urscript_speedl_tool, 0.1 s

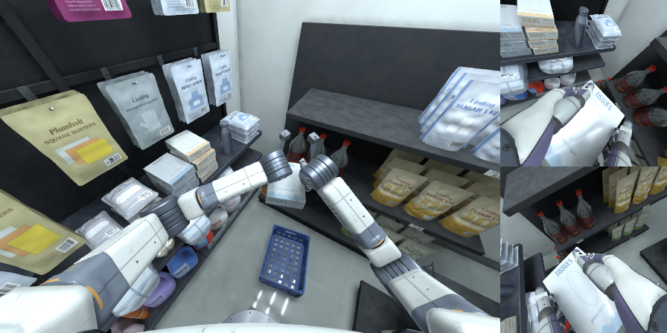R 153 477 437, -56 65 52, 83 46 32, 30, tips 69 87 87, 32 128 112, 5 138 116, -21 129 111, -46 110 96. L 141 478 440, 71 65 28, 66 -45 -60, 29, tips 68 -88 86, 31 -126 113, 6 -137 117, -21 -129 112, -46 -109 97. Base. Head 0 45. Camera 1494, 0 71 71, 100 0 0

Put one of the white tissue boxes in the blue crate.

speedl(in_tool([0.000, 0.000, 0.000, 0.00, 0.00, 0.00]), a=5) # right
rq_move(180) # right
set_thumb([0.000, 0.000, 0.000]) # right
set_index([0.000, 0.000, 0.000]) # right
set_middle([0.000, 0.000, 0.000]) # right
set_ring([0.000, 0.000, 0.000]) # right
set_little([0.000, 0.000, 0.000]) # right
speedl(in_tool([0.000, 0.000, 0.000, 0.00, 0.00, 0.00]), a=5) # left
rq_move(182) # left
set_thumb([0.000, 0.000, 0.000]) # left
set_index([0.000, 0.000, 0.000]) # left
set_middle([0.000, 0.000, 0.000]) # left
set_ring([0.000, 0.000, 0.000]) # left
set_little([0.000, 0.000, 0.000]) # left
set_base([0.000, 0.000, -0.10])
set_head([0.00, 0.00])
